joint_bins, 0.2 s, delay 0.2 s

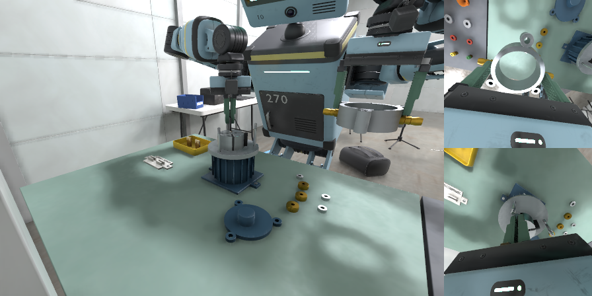R joints 136 19 -98 103 -74 84 37, 451 -34 174, 0 0 -100, -71 71 0, 4. L joints 132 62 -79 119 106 -106 60, 417 294 243, 1 0 -100, 1 -100 0, 104. Torso joints 380. Base. Camera 915 335 311, -71 -61 -36, -65 76 -1

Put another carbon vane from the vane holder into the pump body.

127 128 127 128 126 127 128 0 128 128 128 128 128 128 128 208 128 128 128 128
